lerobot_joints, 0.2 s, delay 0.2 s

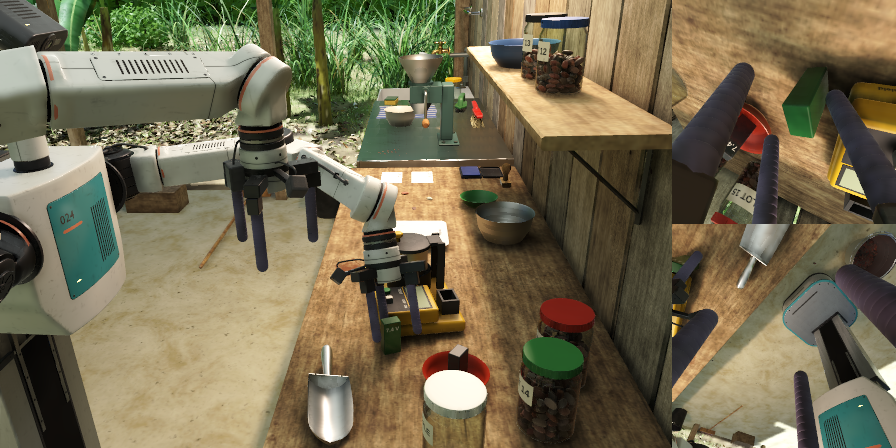R joints 153 32 45 99 -10 -101 74, 548 -171 299, 0 0 -100, 0 -100 0, 116. L joints 94 21 85 75 -58 -76 -84, 726 -40 59, 15 -37 -92, -35 85 -40, 74. Torso joints 701. Camera 758 -931 661, -13 91 -39, 99 12 -5
{"right_j1.pos": 153.0, "right_j2.pos": 32.0, "right_j3.pos": 45.0, "right_j4.pos": 98.5, "right_j5.pos": -9.9, "right_j6.pos": -101.5, "right_j7.pos": 73.9, "right_grip.pos": 100, "left_j1.pos": 93.7, "left_j2.pos": 21.3, "left_j3.pos": 85.2, "left_j4.pos": 75.1, "left_j5.pos": -58.4, "left_j6.pos": -76.0, "left_j7.pos": -84.3, "left_grip.pos": 64, "t1.pos": 701.4}

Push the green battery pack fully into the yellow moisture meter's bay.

{"right_j1.pos": 153.0, "right_j2.pos": 32.1, "right_j3.pos": 45.0, "right_j4.pos": 98.5, "right_j5.pos": -9.9, "right_j6.pos": -101.5, "right_j7.pos": 73.9, "right_grip.pos": 100, "left_j1.pos": 93.6, "left_j2.pos": 21.3, "left_j3.pos": 85.0, "left_j4.pos": 75.2, "left_j5.pos": -58.8, "left_j6.pos": -75.6, "left_j7.pos": -84.2, "left_grip.pos": 33, "t1.pos": 701.4}
